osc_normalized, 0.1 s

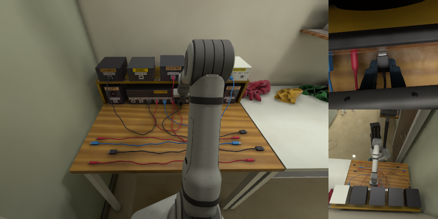R 610 -231 819, 35 -13 -93, -35 -94 0, 20. Base. Head -21 41. Camera 2 120 1359, 70 -27 -66, -36 -93 0

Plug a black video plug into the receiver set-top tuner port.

[0.016, -0.006, -0.001, 0.000, 0.000, 0.000, 1.00, 0.000, 0.000, 0.000, 0.000, 0.000]
